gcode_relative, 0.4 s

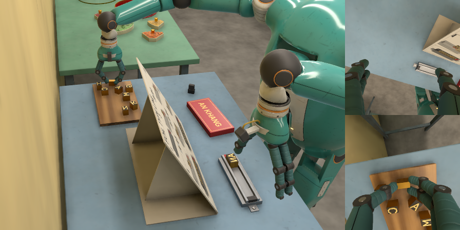R 505 -515 39, -1 -1 -100, -92 40 0, 18, tips 0 -18 144, 12 19 146, -12 16 145. L 516 323 255, 0 0 -100, 0 -100 0, 126, tips 0 75 145, 12 -74 147, -12 -74 147. Base. Camera 1024 789 836, -43 -70 -57, -86 50 3

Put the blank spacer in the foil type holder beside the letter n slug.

T1 G91 G1 X-10.0 Y12.3 Z32.9 A0.6 B-0.2 C0.5 S2.0
T1 M100 (thumb) 0.0 3.0 0.2
T1 M100 (index) 0.0 -3.9 -0.9
T1 M100 (middle) 0.0 -1.4 -0.2
